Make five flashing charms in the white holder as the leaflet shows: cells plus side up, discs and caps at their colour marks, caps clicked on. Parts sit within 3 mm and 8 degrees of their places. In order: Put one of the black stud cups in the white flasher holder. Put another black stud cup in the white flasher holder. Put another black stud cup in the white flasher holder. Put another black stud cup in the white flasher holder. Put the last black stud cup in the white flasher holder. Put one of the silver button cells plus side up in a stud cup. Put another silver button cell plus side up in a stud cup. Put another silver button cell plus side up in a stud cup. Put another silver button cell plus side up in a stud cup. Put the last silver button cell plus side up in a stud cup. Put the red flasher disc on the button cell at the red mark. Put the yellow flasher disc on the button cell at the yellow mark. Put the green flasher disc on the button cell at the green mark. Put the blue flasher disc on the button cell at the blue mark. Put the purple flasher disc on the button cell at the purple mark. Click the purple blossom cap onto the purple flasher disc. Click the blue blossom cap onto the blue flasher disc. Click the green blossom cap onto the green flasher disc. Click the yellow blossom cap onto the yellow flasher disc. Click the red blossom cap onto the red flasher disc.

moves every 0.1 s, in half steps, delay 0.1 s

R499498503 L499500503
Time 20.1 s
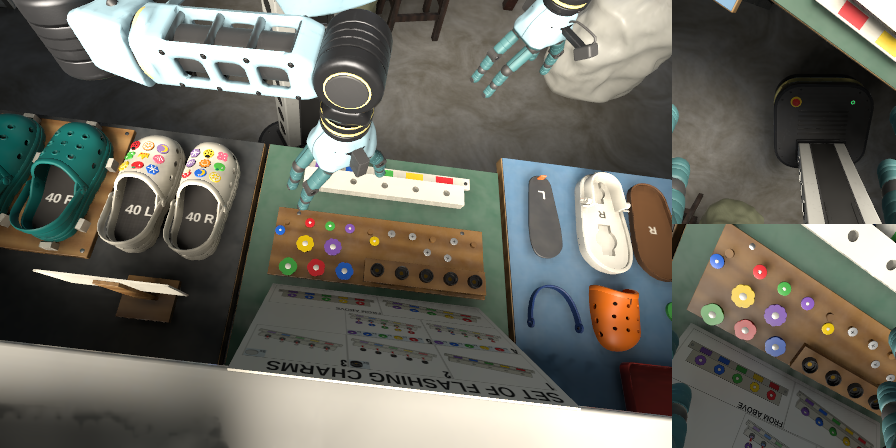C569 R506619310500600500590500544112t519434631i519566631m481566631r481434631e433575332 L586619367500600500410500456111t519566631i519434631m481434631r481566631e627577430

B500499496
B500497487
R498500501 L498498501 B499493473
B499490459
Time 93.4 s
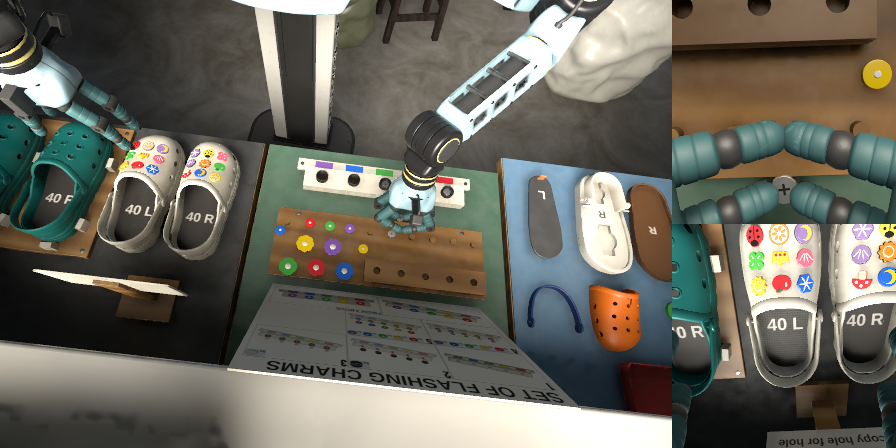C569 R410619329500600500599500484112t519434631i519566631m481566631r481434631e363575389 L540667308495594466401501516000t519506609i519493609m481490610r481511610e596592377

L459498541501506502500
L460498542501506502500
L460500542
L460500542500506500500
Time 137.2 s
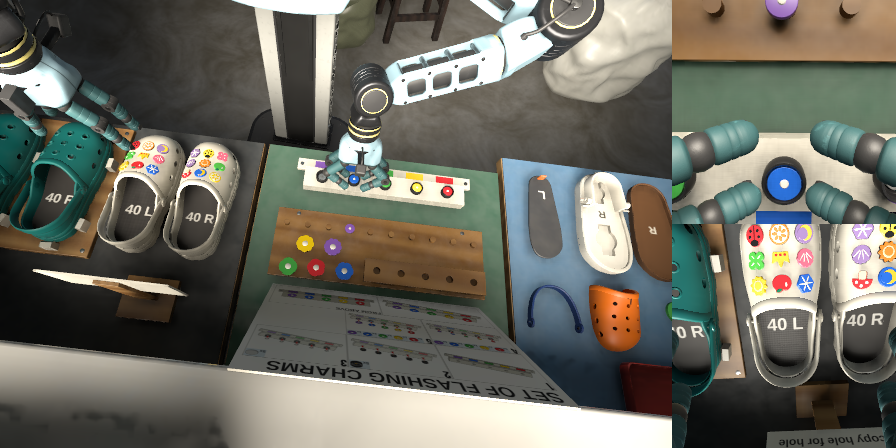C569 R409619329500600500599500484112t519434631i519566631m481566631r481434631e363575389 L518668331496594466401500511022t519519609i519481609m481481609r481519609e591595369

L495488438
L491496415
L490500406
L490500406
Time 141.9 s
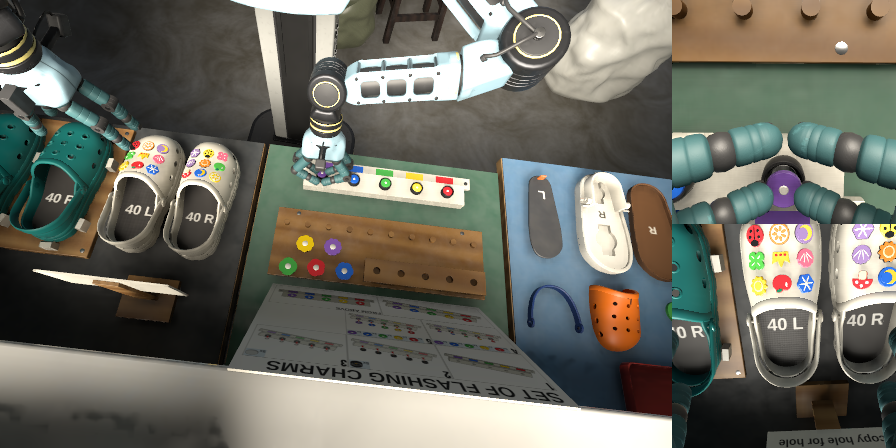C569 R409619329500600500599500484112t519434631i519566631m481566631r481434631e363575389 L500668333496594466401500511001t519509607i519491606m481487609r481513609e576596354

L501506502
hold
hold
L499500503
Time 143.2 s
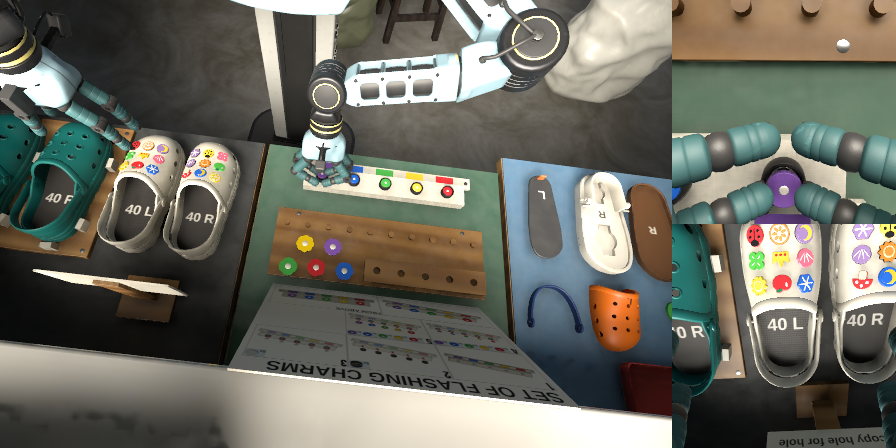C569 R409619329500600500599500484112t519434631i519566631m481566631r481434631e363575389 L500669333496594466401500511006t519512608i519489607m481487609r481514608e576597354

Lr500504501
Lm500498500
L501498502t500506500i500494500m500495500r500506500
L501488502r500506500
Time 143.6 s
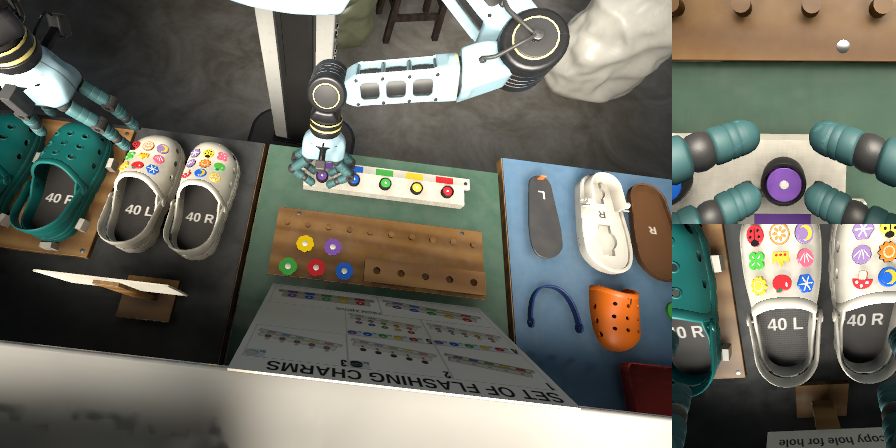C569 R409619329500600500599500484112t519434631i519566631m481566631r481434631e363575389 L500669333496594466401500511022t519519609i519481609m481480609r481519609e576597354

L503478493
L506478464
L511486428
L515496405
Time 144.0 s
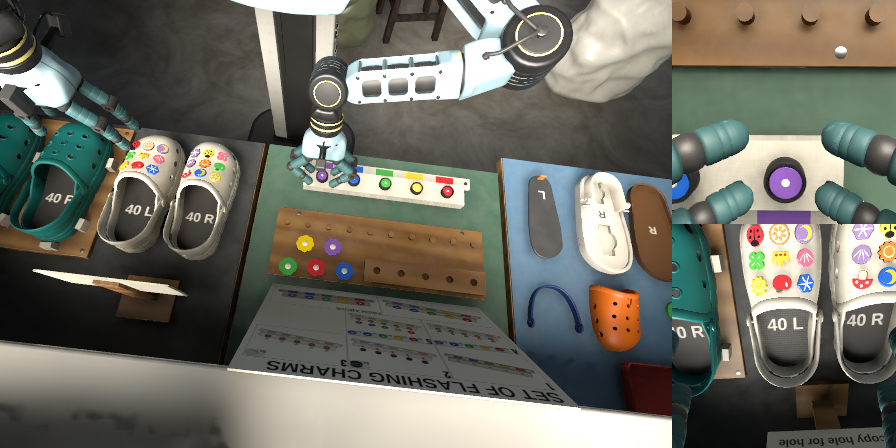C569 R409619329500600500599500484112t519434631i519566631m481566631r481434631e363575389 L501667332496594466401500511032t519525609i519476609m481476609r481524609e577596355

L516498395
L518500394
L518498394
L518502394
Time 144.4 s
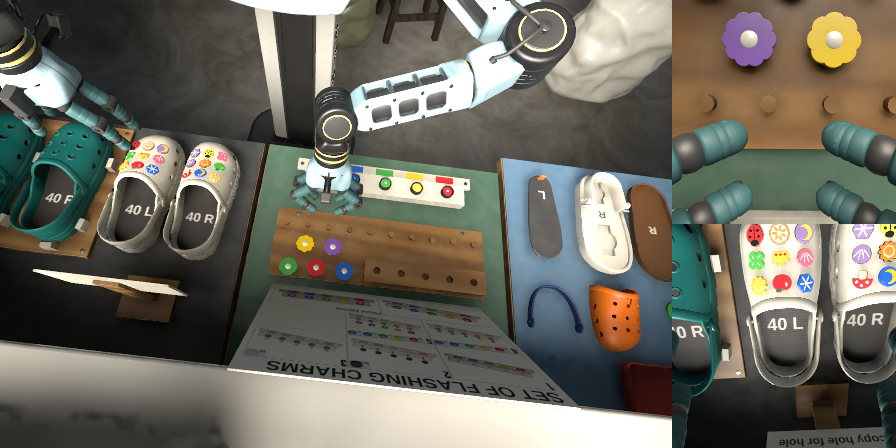C569 R409619329500600500599500484112t519434631i519566631m481566631r481434631e363575389 L503666317497594467401500511033t519525609i519476609m481476609r481525609e576595354

L517508399
L513520420e474504483
L509530448
L506524475
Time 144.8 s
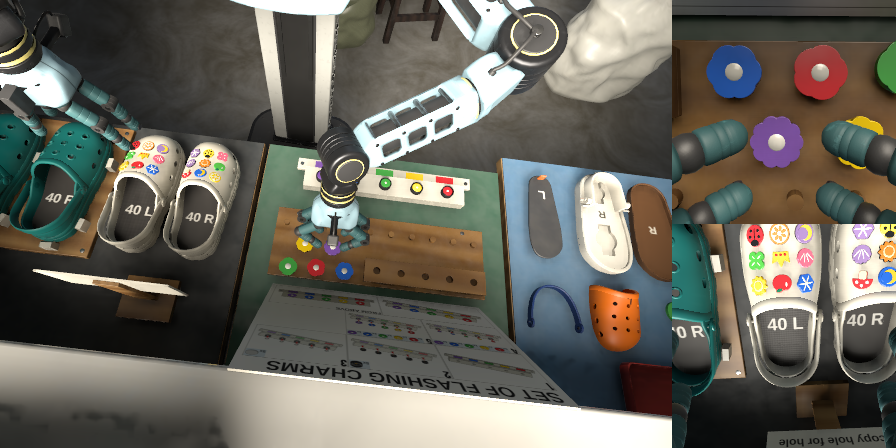C569 R409619329500600500599500484112t519434631i519566631m481566631r481434631e363575389 L506668297497594467401500511033t519525609i519476609m481476609r481525609e572595351

L502514492
hold
hold
hold
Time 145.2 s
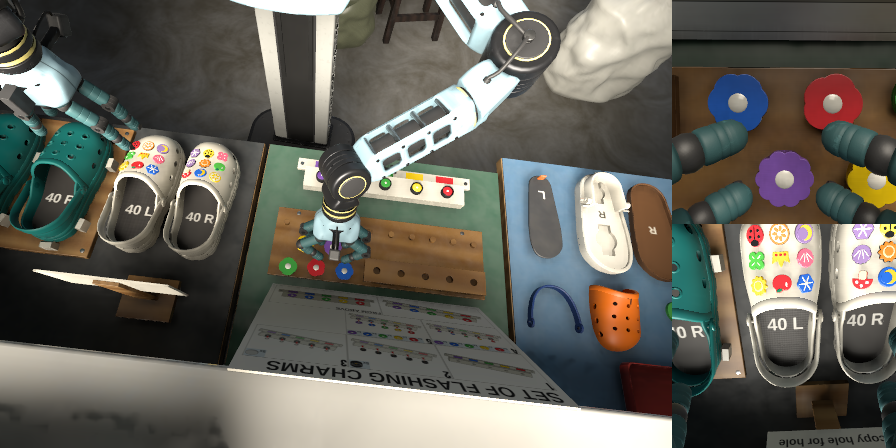C569 R409619329500600500599500484112t519434631i519566631m481566631r481434631e363575389 L507671294497594466401500511033t519525609i519476609m481476609r481525609e571596351

L499506503
L499514503
L499520503
L501518502
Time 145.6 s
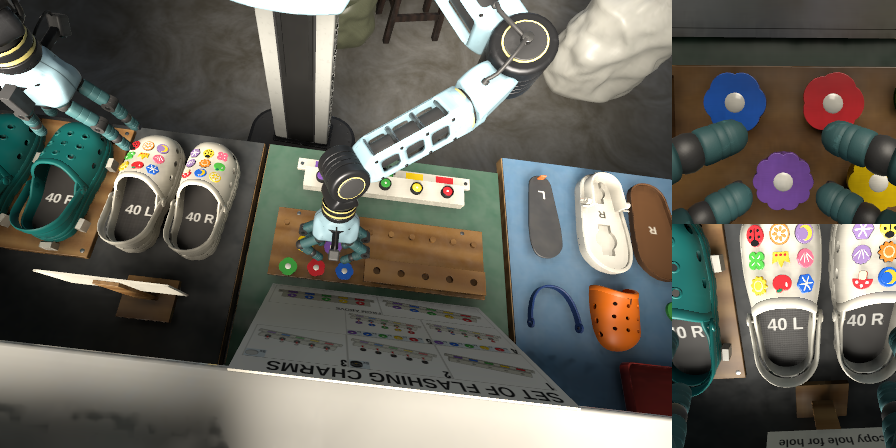C569 R409619329500600500599500484112t519434631i519566631m481566631r481434631e363575389 L506673294496594466401500511033t519525609i519476609m481476609r481525609e571596350

L501512502
hold
hold
hold
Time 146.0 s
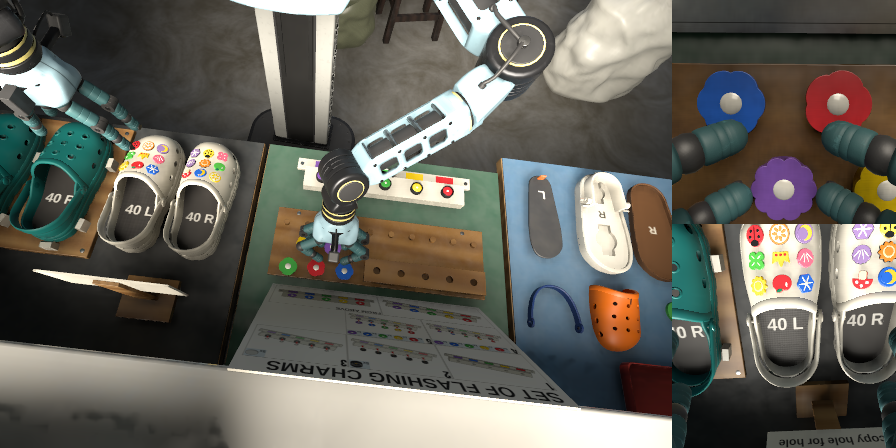C569 R409619329500600500599500484112t519434631i519566631m481566631r481434631e363575389 L507675294497594466401500511033t519525609i519476609m481476609r481525609e570597350

L500500500t500494500i500506500m500506500r500494500
Lt500496500i500503500m500503500r500497500
Lt500497499i500504498m500504498r500496498
Lt500495500i500505500m500505500r500500499
Lr500500501
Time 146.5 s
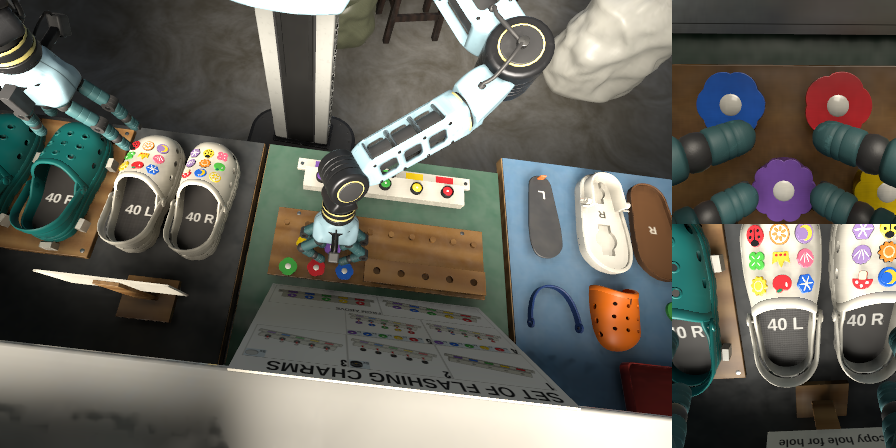C569 R409619329500600500599500484112t519434631i519566631m481566631r481434631e363575389 L506675294496594466401500511024t519520608i519480608m481480608r481521609e570597350

L499500503t500496501i500504501m500499501r500501501
Lt500496500i500505500
Lt500499499i500501499m500502499r500498499
Lt500498498i500504498m500507498r500494498
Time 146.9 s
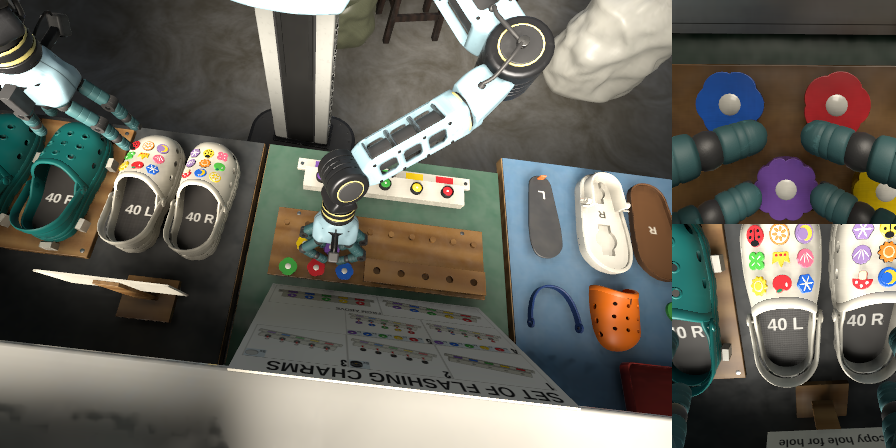C569 R409619329500600500599500484112t519434631i519566631m481566631r481434631e363575389 L506675294496594466401500511013t519515609i519485609m481481609r481522609e570597350

L501498502t500497497i500505496m500510496r500492496
L500478504t500497498i500505497m500509496r500492497
L499456510
L494442534t500499500
L492444561
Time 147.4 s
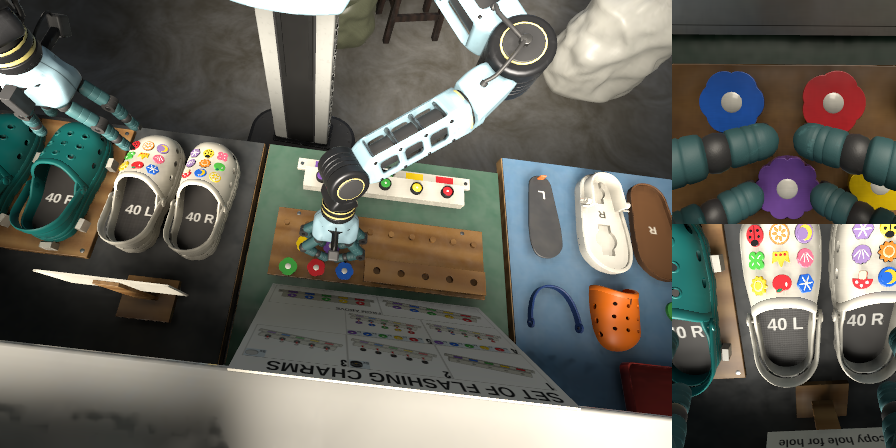C569 R409619329500600500599500484112t519434631i519566631m481566631r481434631e363575389 L506673294496594466401500511006t519512606i519490606m481482609r481522609e571596351

L488462589
L486480602
L483492608
L484498610e509496507
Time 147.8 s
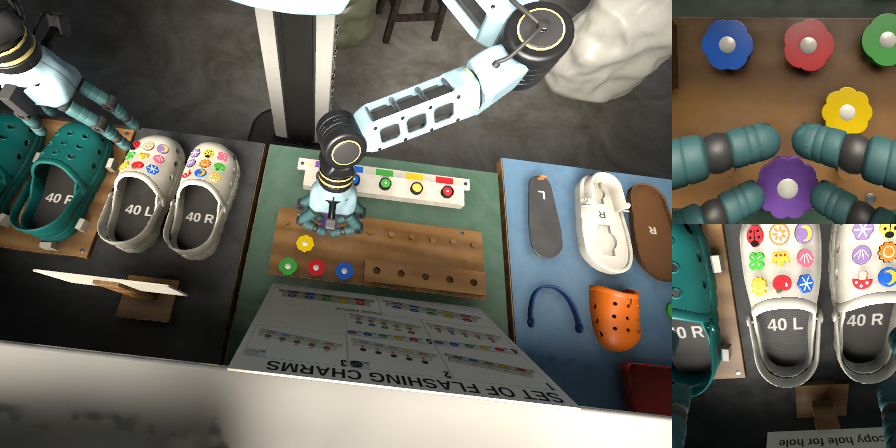C569 R409619329500600500599500484112t519434631i519566631m481566631r481434631e363575389 L504664306496594466401500511004t519511606i519490605m481482609r481522610e575594353

L484500610e505500504
L485504607
L487510592
L491516566
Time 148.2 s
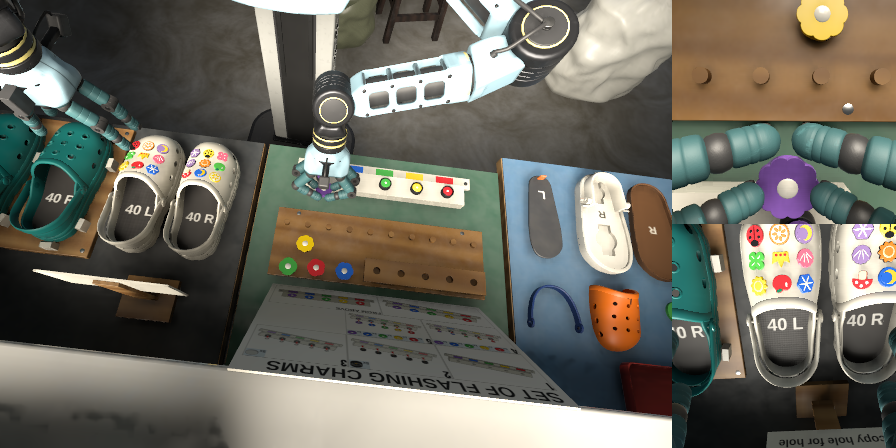C569 R409619329500600500599500484112t519434631i519566631m481566631r481434631e363574389 L502664325496594465401500511004t519511606i519490605m481482609r481522610e577594355

L495514538
hold
hold
hold
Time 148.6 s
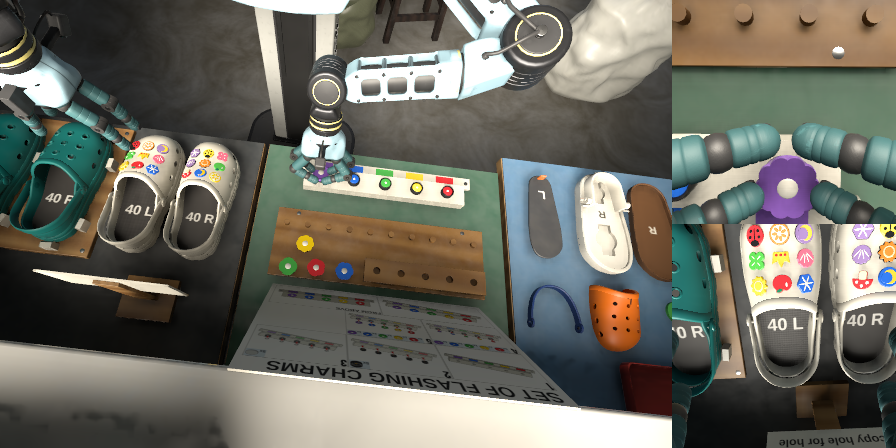C569 R409619329500600500599500484112t519434631i519566631m481566631r481434631e363574389 L500667333496594466401500511004t519511606i519490605m481482609r481522610e576596354

hold
L504500502
L505502504
L506504506
L505504504
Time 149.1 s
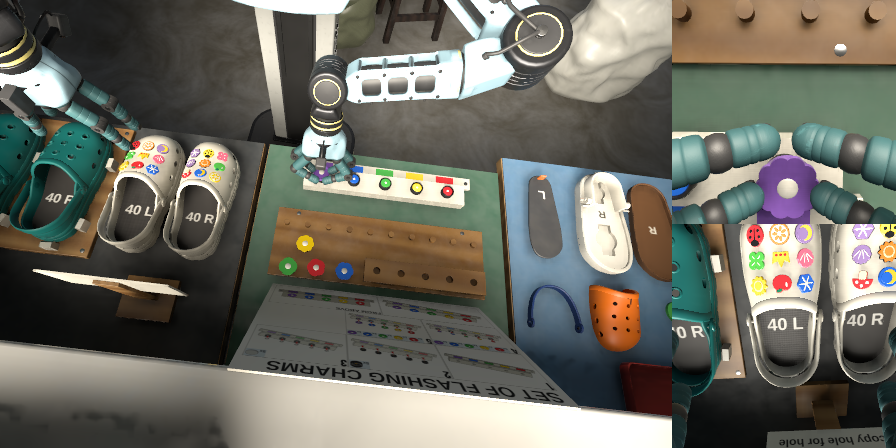C569 R409619329500600500599500484112t519434631i519566631m481566631r481434631e363574389 L501667333496594466401500511004t519511606i519490605m481482609r481522610e577596355

L502510503
L501516502
L501522502
L501522502
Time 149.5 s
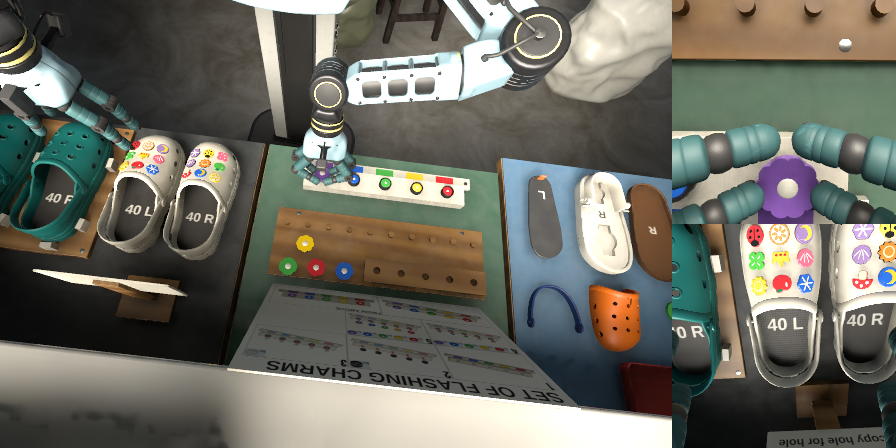C569 R409619329500600500599500484112t519434631i519566631m481566631r481434631e363574389 L501669334497594466401500511004t519511606i519490605m481482609r481522610e577597355

L501520502
hold
L501508502
L502502503
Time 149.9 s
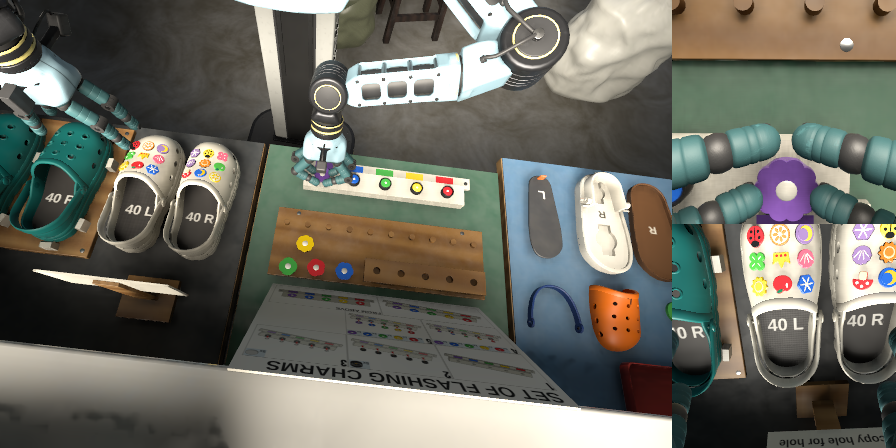C569 R409619329500600500599500484112t519434631i519566631m481566631r481434631e363574389 L501670333496594467401500511004t519511606i519490605m481481608r481521608e577597355

hold
hold
L501502502
hold
hold
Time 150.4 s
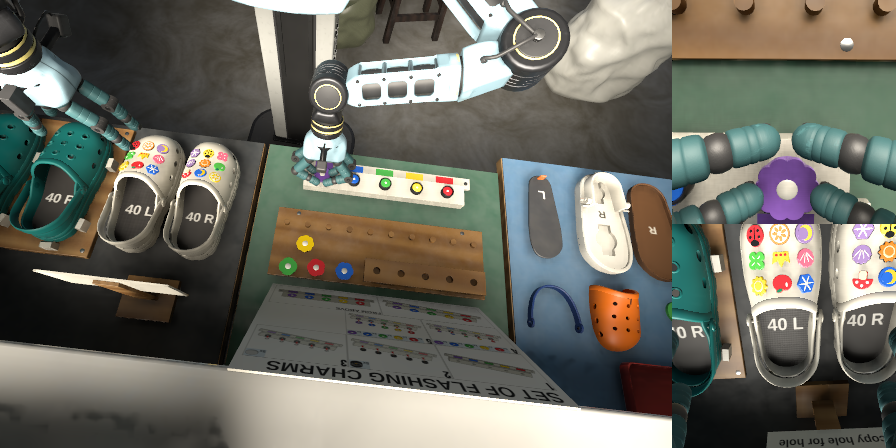C569 R409619329500600500599500484112t519434631i519566631m481566631r481434631e363575389 L501669333496594467401500511004t519511606i519490605m481482609r481522609e577597355

L501500502
L501496502t500503502i500496502m500505498r500494498
Lt500509502i500490503m500499499r500499499
Lt500513502i500486503m500494500r500503500
